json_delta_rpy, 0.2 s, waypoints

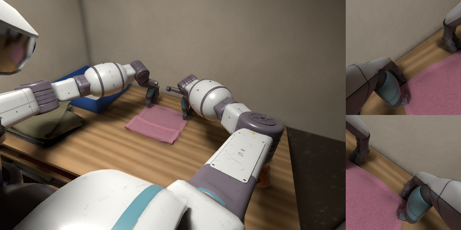R 932 -41 27, -5 -2 -100, 100 1 -5, 41, tips 21 27 153, 30 88 154, 6 89 154. L 946 182 28, -7 1 -100, -100 5 7, 40, tips 21 -28 153, 30 -88 154, 6 -88 154. Base. Camera 16 -247 683, 77 24 -58, 35 -93 9

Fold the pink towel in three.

{"right": {"position": {"x": 0.0, "y": 0.0, "z": -6.0}, "thumb": {"thumb_x": -0.1, "thumb_y": -0.6, "thumb_z": 0.0}, "index": {"index_x": 0.2, "index_y": 0.3, "index_z": -0.3}}, "left": {"position": {"x": 0.0, "y": 0.0, "z": -6.0}, "thumb": {"thumb_x": 0.1, "thumb_y": 0.5, "thumb_z": 0.0}, "middle": {"middle_x": 0.3, "middle_y": -0.7, "middle_z": 0.1}}, "base": {"forward": 0.0, "left": -0.1, "turn_left": 0.0}}
